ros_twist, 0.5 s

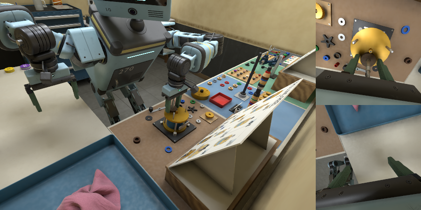R 295 -439 211, 0 0 -100, 0 -100 0, 110. L 467 -36 101, 0 0 -100, 0 -100 0, 52. Base. Camera 862 -513 577, -57 55 -61, 66 75 6

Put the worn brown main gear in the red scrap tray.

right_twist: {linear: {x: 0.000, y: 0.000, z: 0.000}, angular: {x: 0.00, y: 0.00, z: 0.00}}
right_gripper: {position: 0.110}
left_twist: {linear: {x: 0.000, y: 0.000, z: 0.025}, angular: {x: 0.00, y: 0.00, z: 0.00}}
left_gripper: {position: 0.033}
cmd_vel: {linear: {x: 0.000, y: 0.000}, angular: {z: 0.000}}
